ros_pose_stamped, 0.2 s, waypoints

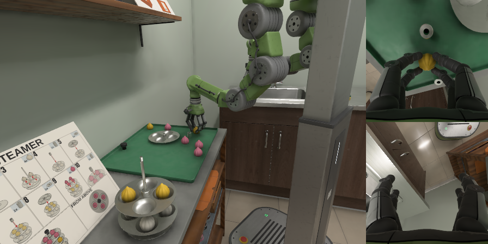R 410 -342 211, 0 0 -100, 0 100 0, 126, tips 18 -74 147, 18 74 147, -18 74 147, -18 -74 147. L 459 145 34, 0 0 -100, 100 8 0, 18, tips 18 18 146, 18 -17 145, -18 -17 146, -18 18 146. Base. Camera -345 974 490, 70 -63 -33, -69 -73 -5
right_pose: {position: {x: 0.4099, y: -0.3425, z: 0.2114}, orientation: {x: 0.000, y: -1.000, z: 0.000, w: 0.001}}
right_gripper: {position: 0.1261}
right_thumb: {thumb_x: 0.0184, thumb_y: -0.0738, thumb_z: 0.1467}
right_index: {index_x: 0.0184, index_y: 0.0737, index_z: 0.1467}
right_middle: {middle_x: -0.0184, middle_y: 0.0737, middle_z: 0.1467}
right_ring: {ring_x: -0.0184, ring_y: -0.0736, ring_z: 0.1467}
left_pose: {position: {x: 0.4586, y: 0.1448, z: 0.0338}, orientation: {x: 0.679, y: 0.734, z: 0.001, w: 0.001}}
left_gripper: {position: 0.0184}
left_thumb: {thumb_x: 0.0185, thumb_y: 0.0178, thumb_z: 0.1457}
left_index: {index_x: 0.0184, index_y: -0.0166, index_z: 0.1454}
left_middle: {middle_x: -0.0184, middle_y: -0.0172, middle_z: 0.1458}
left_ring: {ring_x: -0.0184, ring_y: 0.0177, ring_z: 0.1460}
base: {forward: 0.0000, left: 0.0000, turn_left: 0.000}

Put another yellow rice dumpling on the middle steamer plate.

right_pose: {position: {x: 0.4096, y: -0.3425, z: 0.2116}, orientation: {x: 0.000, y: -1.000, z: 0.000, w: 0.000}}
left_pose: {position: {x: 0.4577, y: 0.1456, z: 0.0612}, orientation: {x: 0.679, y: 0.734, z: 0.001, w: 0.001}}
left_gripper: {position: 0.0165}
left_thumb: {thumb_x: 0.0185, thumb_y: 0.0167, thumb_z: 0.1459}
left_index: {index_x: 0.0184, index_y: -0.0158, index_z: 0.1456}
left_middle: {middle_x: -0.0184, middle_y: -0.0153, middle_z: 0.1451}
left_ring: {ring_x: -0.0184, ring_y: 0.0157, ring_z: 0.1452}
